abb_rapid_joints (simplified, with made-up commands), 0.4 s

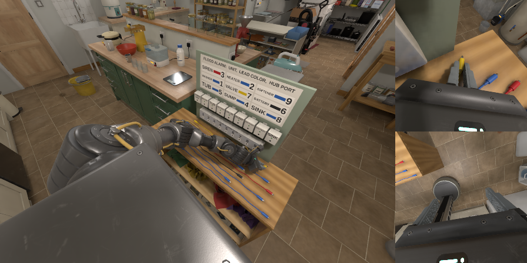R joints -20 134 30 127 -64 33 155, 391 -383 442, 0 0 -100, 0 -100 0, 110. L joints 45 29 -80 72 -10 -16 -118, 647 134 16, 61 -46 -64, -60 -80 0, 11. Torso joints 870. Base. Head 48 47. Camera 103 59 745, 46 51 -73, 74 -67 0
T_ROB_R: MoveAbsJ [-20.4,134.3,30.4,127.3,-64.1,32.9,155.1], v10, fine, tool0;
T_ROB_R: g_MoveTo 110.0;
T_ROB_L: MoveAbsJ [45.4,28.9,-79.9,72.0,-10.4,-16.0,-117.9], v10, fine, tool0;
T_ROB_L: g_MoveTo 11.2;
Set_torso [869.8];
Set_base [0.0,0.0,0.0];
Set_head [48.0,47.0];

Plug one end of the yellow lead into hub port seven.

T_ROB_R: MoveAbsJ [-20.4,134.3,30.4,127.4,-64.1,33.0,155.1], v10, fine, tool0;
T_ROB_L: MoveAbsJ [45.5,30.1,-79.7,74.6,-10.8,-17.3,-117.3], v30, fine, tool0;
T_ROB_L: g_MoveTo 0.0;
Set_head [47.8,47.0];
